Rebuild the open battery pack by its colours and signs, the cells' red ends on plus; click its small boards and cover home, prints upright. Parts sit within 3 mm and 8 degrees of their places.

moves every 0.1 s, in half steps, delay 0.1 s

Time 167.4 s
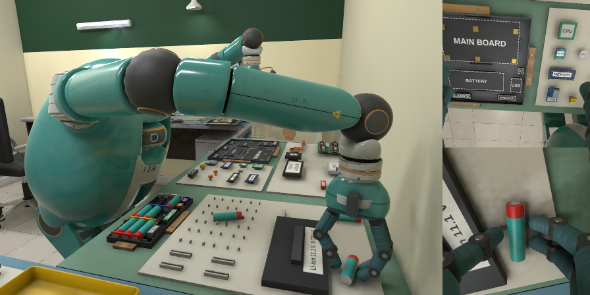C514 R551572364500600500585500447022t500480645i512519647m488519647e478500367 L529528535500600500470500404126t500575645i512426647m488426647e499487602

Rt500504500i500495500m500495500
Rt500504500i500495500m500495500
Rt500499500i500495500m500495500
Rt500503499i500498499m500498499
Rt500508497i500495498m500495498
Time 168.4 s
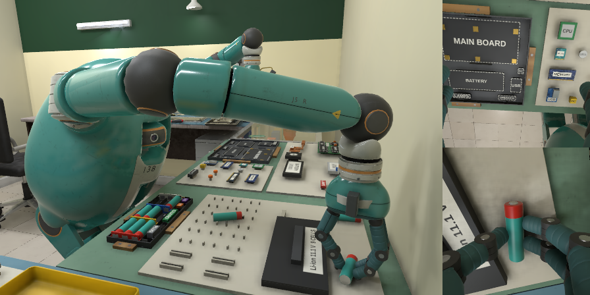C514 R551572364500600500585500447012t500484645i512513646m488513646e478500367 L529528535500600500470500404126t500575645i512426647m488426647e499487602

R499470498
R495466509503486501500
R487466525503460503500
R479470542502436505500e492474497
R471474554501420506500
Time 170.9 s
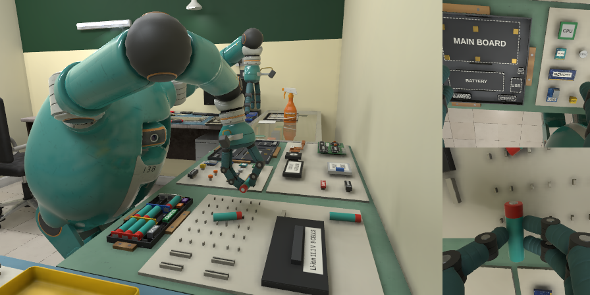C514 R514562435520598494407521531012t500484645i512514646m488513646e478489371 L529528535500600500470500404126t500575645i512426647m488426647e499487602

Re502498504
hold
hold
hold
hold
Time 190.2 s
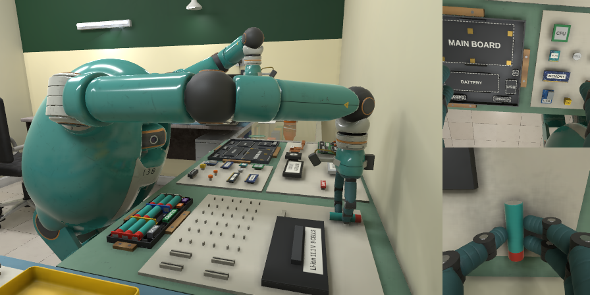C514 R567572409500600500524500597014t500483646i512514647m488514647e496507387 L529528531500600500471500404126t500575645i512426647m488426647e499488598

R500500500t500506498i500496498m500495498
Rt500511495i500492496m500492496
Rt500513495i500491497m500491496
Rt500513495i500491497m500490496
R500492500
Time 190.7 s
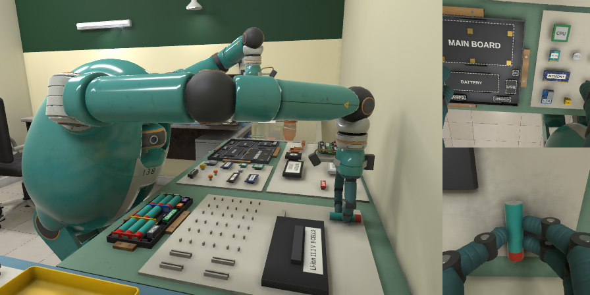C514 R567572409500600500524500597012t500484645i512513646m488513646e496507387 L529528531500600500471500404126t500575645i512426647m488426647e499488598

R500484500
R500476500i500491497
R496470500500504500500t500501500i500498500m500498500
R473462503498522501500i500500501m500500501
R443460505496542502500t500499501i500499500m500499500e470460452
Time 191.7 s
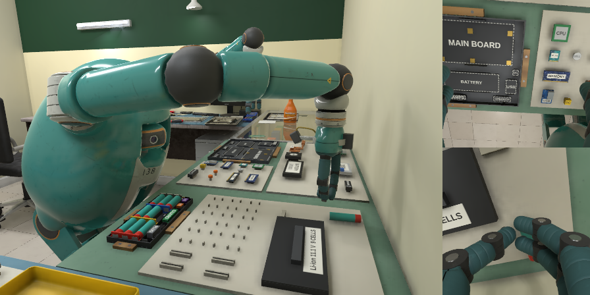C514 R556561410500600498549502587000t500491645i512505647m488505646e490499378 L529528531500600500471500404126t500575645i512426647m488426647e499488598

R500500500t500503499i500497499m500498499
Rt500508496i500493497m500494497
R500500500t500511495i500490496m500491496
R500498500t500506496i500495497m500496497
R500496500t500492500i500509500m500509500
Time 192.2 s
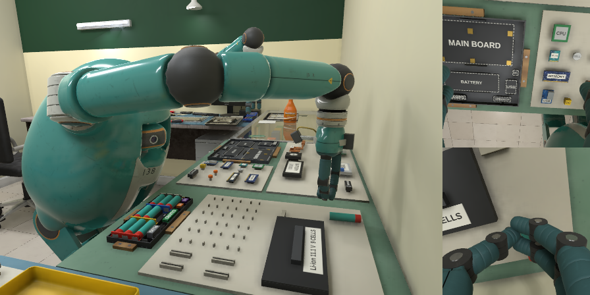C514 R556560410499600498549502587000t500495644i512502646m488503645e490499378 L529528531500600500471500404126t500575645i512426647m488426647e499488598

R500494500t500480501i500521500m500521501
R500492500t500478502i500523501m500522502
R500492500
R500492500
R500492500
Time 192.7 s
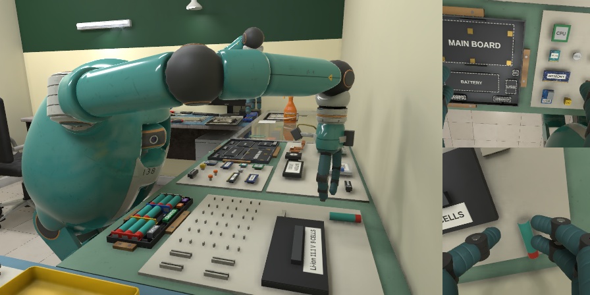C514 R556558410499600498549502587034t500473646i512525646m488524647e490498378 L529528531500600500471500404126t500575645i512426647m488426647e499488598

R500494500
R500496500
hold
hold
R523514498502484499500t500502500i500499500m500498500
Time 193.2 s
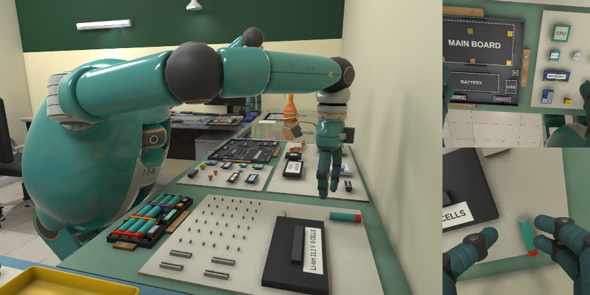C514 R556557410499600498549502587036t500473646i512526647m488525647e490497378 L529528531500600500471500404126t500575645i512426647m488426647e499488598

R547528497504468498500t500505500i500495500m500495500
R546536500504464498500t500505500
R534532498502470499500t500504500i500495500
R517520499500484500500t500504499m500497499
R504506500t500501500i500499500m500499500
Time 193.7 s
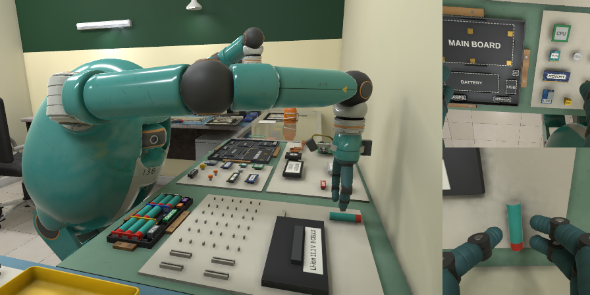C514 R566565410500600500525500597026t500478645i512521646m488521647e495504386 L529528531500600500471500404126t500575645i512426647m488426647e499488598

hold
hold
R505510498
R508520494
R507528495
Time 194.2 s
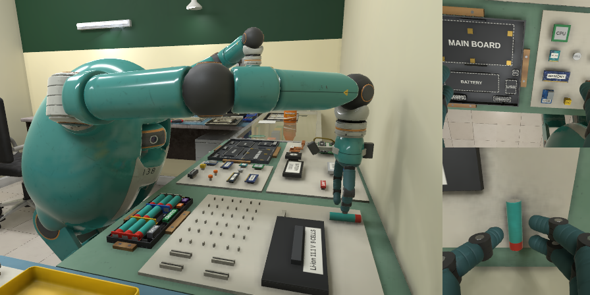C514 R567567409500600500525500597025t500478645i512521646m488520647e496505387 L529528531500600500471500404126t500575645i512426647m488426647e499488598

R504528498
R502520499
R500514500
hold
hold
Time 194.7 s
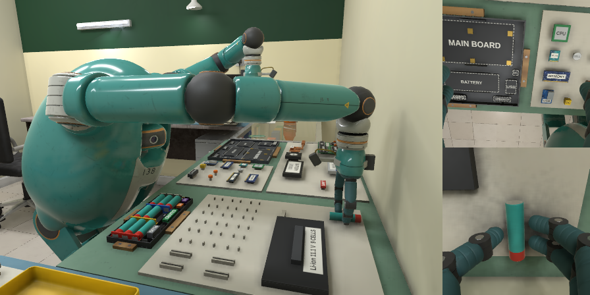C514 R567572409500600500525500597025t500478645i512521646m488520647e496508387 L529528531500600500471500404126t500575645i512426647m488426647e499488598

R500500500
hold
Rt500504500i500496500m500495500
Rt500505500i500495500
Rt500505500m500495500
Rt500505500i500495500m500494500
Rt500505500i500495500m500494500
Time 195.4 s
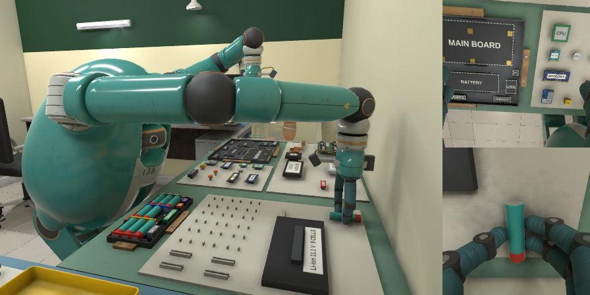C514 R567572409500600500525500597016t500483646i512516647m488516647e496508387 L529528531500600500471500404126t500575645i512426647m488426647e499488598

Rt500500499i500495500m500499500
Rt500504498i500498499m500497498
Rt500509496i500495498m500493497
Rt500515494i500492496m500490495
Rm500490496
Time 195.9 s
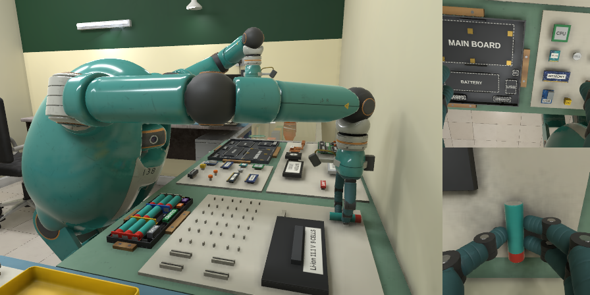C514 R567572409500600500525500597013t500484645i512514647m488514647e496508387 L529528531500600500471500404126t500575645i512426647m488426647e499488598

R500498500i500491496
R500492500
R500484500
R500476500
R496468502500504500500e497474497
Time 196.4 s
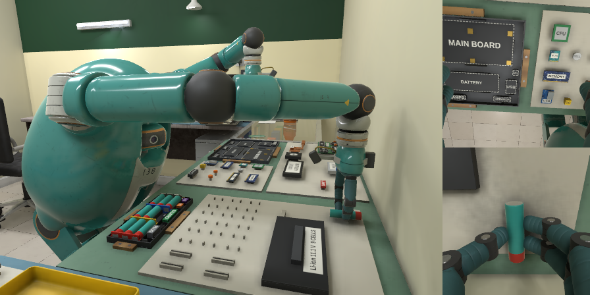C514 R567569409500600500525500597012t500484645i512514646m488514646e496507387 L529528531500600500471500404126t500575645i512426647m488426647e499488598

R473460503497522499500
R443458505496542500500
R416466508496556502500
R400474511497566503500
R392482512497570503500e452472440
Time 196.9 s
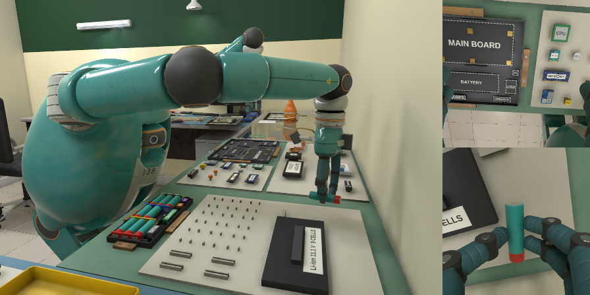C514 R550560411499600497562503579012t500484645i512514646m488514646e487498374 L529528531500600500471500404126t500575645i512426647m488426647e499488598

R390488513497570503500e453470448
R389494511498570505500e457478456
R389500511499570507500e454482459
R392504512499572507500
R392510512499572507500
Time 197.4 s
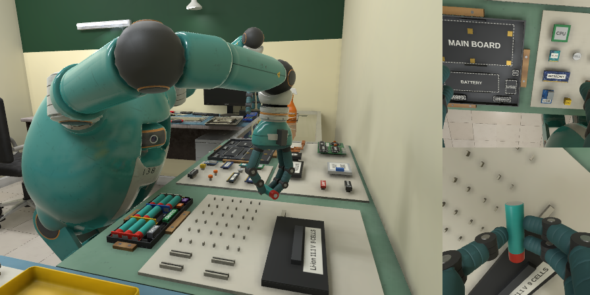C514 R519559415493600498597507524012t500484645i512514646m488514646e474491361 L529528531500600500471500404126t500575645i512426647m488426647e499488598

R396512511500568504500
R400518511502564504500
R424518507502550504500e467496480
R451516504502534504500e477494486
R477508503501518502500e492500497
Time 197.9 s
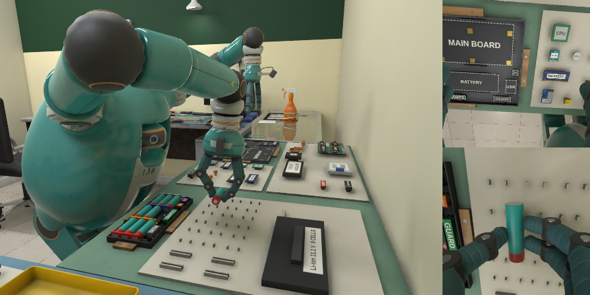C514 R497563418490599503596510473012t500484645i512514646m488514646e464490354 L529528531500600500471500404126t500575645i512426647m488426647e499488598

hold
R500500500
hold
B499500500
B491497500
B478492500
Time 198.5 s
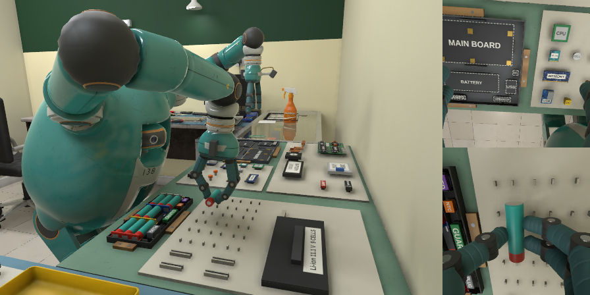C514 R495563418490599503595511471012t500484645i512514646m488514646e462490354 L529528531500600500471500404126t500575645i512426647m488426647e498488598

B464486500
B454483500
B450482500
B455483500
B465487500
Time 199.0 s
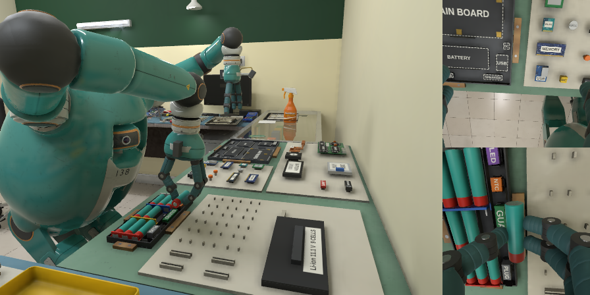C514 R471563416490599503595510471012t500484645i512514646m488514646e437490352 L505527530500600500471500404126t500575645i512426647m488426647e473488596

B479492500
hold
hold
hold
hold
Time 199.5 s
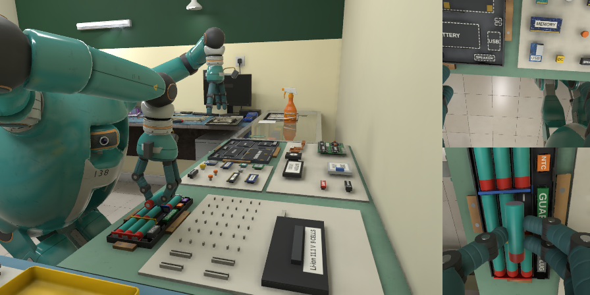C514 R464563416490599503595511471012t500484645i512514646m488514646e432490352 L497528529500600500471500404126t500575645i512426647m488426647e467488596

hold
hold
hold
R504504500500498500500
R505508502500496500500
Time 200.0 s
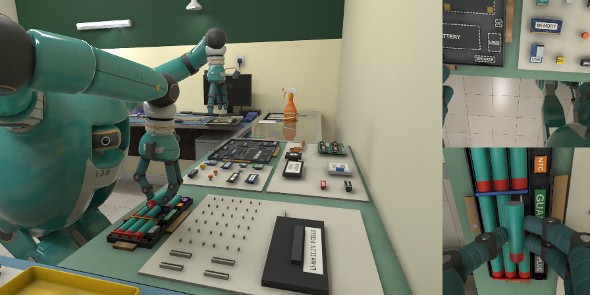C514 R464563416490599503595510471012t500484645i512514646m488514646e432491352 L497528529500600500471500404126t500575645i512426647m488426647e467488596

R505514502
R503520501
R500520500
R500518500
R500514500
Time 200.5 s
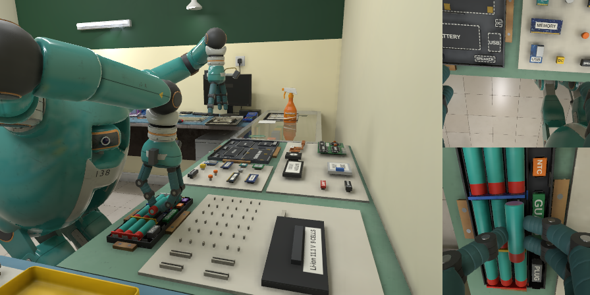C514 R465568416490599503596511472012t500484645i512514646m488514646e433493352 L497528529500600500471500404126t500575645i512426647m488426647e467488596

R500508500
R500504500
hold
hold
hold
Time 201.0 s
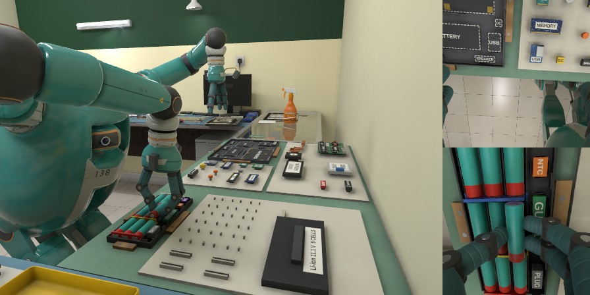C514 R465570416490599503596511472013t500484645i512514646m488514646e434494352 L497528529500600500471500404126t500575645i512426647m488426647e467488596

Rt500507498i500495499m500495499
Rt500501500i500499500m500499500
Rt500498500i500502500m500501500
Rm500502500
hold
Ri500501500m500502500
R500496500t500499500i500501500
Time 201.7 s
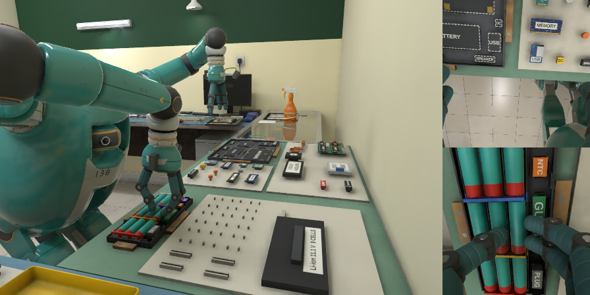C514 R465569416490599503596511472017t500482645i512516646m488516647e434494352 L497528529500600500471500404126t500575645i512426647m488426647e467488596

R500490500i500501500
R500484500m500501500
R500478500
R500480500i500501500
R500486500
